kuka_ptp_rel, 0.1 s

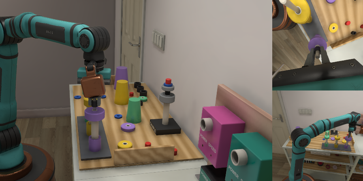R joints 20 9 82 0 89 52, 709 -234 1031, 0 0 -100, 95 31 0, 20. Base. Camera 1163 -1150 1436, -29 90 -33, 95 32 4

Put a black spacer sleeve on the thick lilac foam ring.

PTP_REL {A1 0.00, A2 -0.01, A3 0.15, A4 0.00, A5 -0.14, A6 0.00}
GRIP(14.0)
